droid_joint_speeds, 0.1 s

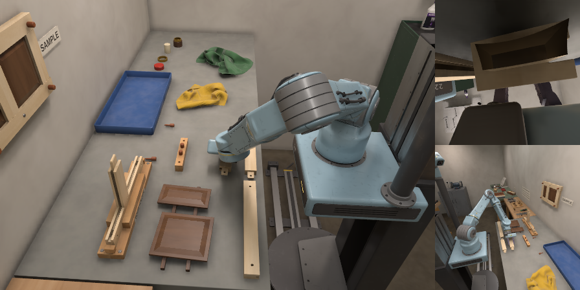R joints -60 61 -49 133 -5 23 -70, 391 -5 30, -3 -71 -70, 100 -6 3, 35. Torso joints 583. Base. Camera 408 843 745, 3 -77 -63, -100 -6 2

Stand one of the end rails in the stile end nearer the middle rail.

[-0.12, -0.45, -0.01, -0.14, 0.23, 0.31, 0.23, 1.00, -0.001, 0.000, 0.000, 0.00]
